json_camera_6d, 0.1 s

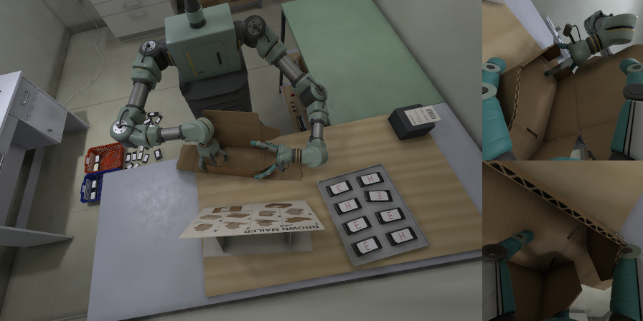R -131 -13 1041, 7 41 91, -99 -10 12, 108, tips 0 -59 147, 53 30 148, -57 33 149. L 63 -26 947, -96 -4 27, -22 -43 -88, 142, tips 0 95 139, 83 -46 139, -80 -45 140. Base. Camera 1785, -13 -42 -90
{"right": {"position": [-0.131, -0.013, 1.041], "rotation": [-0.144, 0.904, -0.402, -0.987, -0.103, 0.122], "gripper": 0.108, "thumb": [0.000, -0.059, 0.147], "index": [0.053, 0.030, 0.148], "middle": [-0.057, 0.033, 0.149]}, "left": {"position": [0.063, -0.026, 0.947], "rotation": [-0.152, 0.904, -0.400, -0.222, -0.425, -0.877], "gripper": 0.142, "thumb": [0.000, 0.095, 0.139], "index": [0.083, -0.046, 0.139], "middle": [-0.080, -0.045, 0.140]}, "base": [0.000, 0.000, 0.000]}

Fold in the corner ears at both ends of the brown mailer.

{"right": {"position": [-0.145, -0.020, 1.034], "rotation": [-0.141, 0.906, -0.400, -0.961, -0.027, 0.276], "gripper": 0.103, "thumb": [0.000, -0.058, 0.147], "index": [0.050, 0.029, 0.148], "middle": [-0.054, 0.031, 0.149]}, "left": {"position": [0.062, -0.025, 0.948], "rotation": [-0.146, 0.905, -0.400, -0.214, -0.424, -0.880], "gripper": 0.142, "thumb": [0.000, 0.095, 0.138], "index": [0.074, -0.046, 0.143], "middle": [-0.067, -0.042, 0.146]}, "base": [0.000, 0.000, 0.000]}
